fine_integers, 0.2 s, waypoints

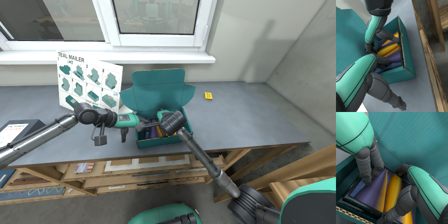R 485 -68 810, 11 1 -99, 99 0 11, 96, tips 17 -23 117, 21 120 115, 4 117 118, -13 120 114, -29 113 96. L 457 53 819, 3 -7 -100, -30 95 -8, 96, tips 15 12 123, 21 -105 124, 4 -107 125, -12 -107 121, -29 -104 102. Base. Head -12 36. Camera 158 -17 1258, 68 -16 -72, -20 -98 3
48501,-6815,80994,21657,21741,1225,9600,1653,-2274,11672,2147,12048,11494,438,11658,11796,-1279,12034,11361,-2856,11286,9597,45714,5316,81892,-4678,30851,-1215,9600,1484,1218,12301,2068,-10516,12439,364,-10723,12491,-1228,-10670,12140,-2853,-10445,10220,0,0,0,-2019,6335

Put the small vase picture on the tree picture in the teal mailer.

48571,-6909,81468,21417,21504,1686,9600,1485,-2473,11571,2060,11965,11484,441,11784,11795,-1281,11611,11619,-2757,11274,9610,45644,5347,81691,-4683,30911,-1069,9559,1475,1184,12306,2075,-10614,12429,464,-10523,12591,-1231,-10691,12122,-2855,-10470,10230,0,-13,1,-2010,6339
